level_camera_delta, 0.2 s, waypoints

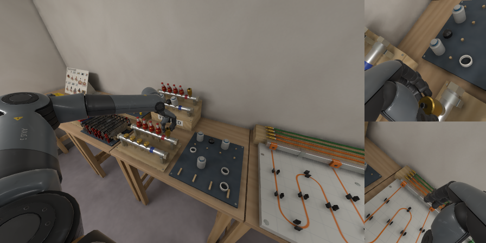R 469 172 101, 0 100 -1, 38 1 93, 96, tips 17 -13 122, 29 106 123, 6 107 125, -18 107 121. L -81 438 537, -15 98 -14, -74 -20 -64, 29, tips 17 -20 124, 25 -66 125, 6 -65 125, -13 -40 67. Base. Head 22 36. Camera 575, 0 58 81, 100 0 0

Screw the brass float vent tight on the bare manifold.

R500500499 L499500499500500500481t504466488i499516494m500514493r500500497 B500500500
